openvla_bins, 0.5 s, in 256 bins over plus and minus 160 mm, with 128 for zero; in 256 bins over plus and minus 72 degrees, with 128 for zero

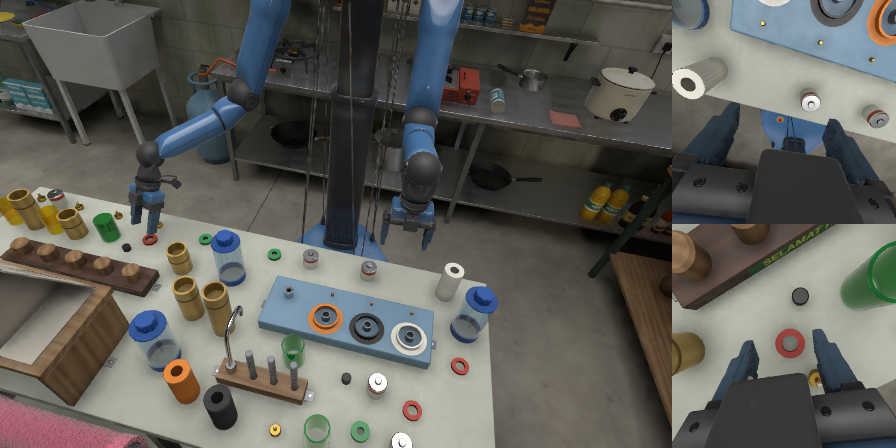R -581 3 1157, -28 88 38, -84 -42 35, 62. L 171 42 965, -6 71 71, -99 -14 6, 94. Base. Camera 925, 6 -71 -70

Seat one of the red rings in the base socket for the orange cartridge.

124 132 131 127 131 131 168 128 128 128 128 128 128 255 128 128 128
